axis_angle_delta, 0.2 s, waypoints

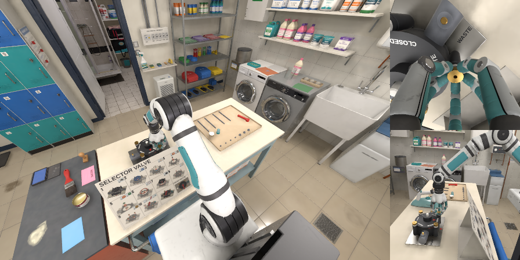R 654 17 102, 0 -1 -100, -97 26 0, 24, tips 0 -19 146, 18 -6 145, 12 16 146, -11 17 146, -18 -6 146. Base. Head -33 44. Camera 11 142 856, 59 -39 -70, -55 -83 0

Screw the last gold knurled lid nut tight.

position: 0.0 0.0 0.0; rotation: 0.00 0.00 -1.00 24.3; gripper: 0.8; thumb: 0.0 0.8 -0.4; index: -1.0 0.3 -0.5; middle: -0.9 -1.0 -0.6; ring: 0.7 -1.2 -0.7; little: 1.2 0.3 -0.6
base: 0.0 0.0 0.0
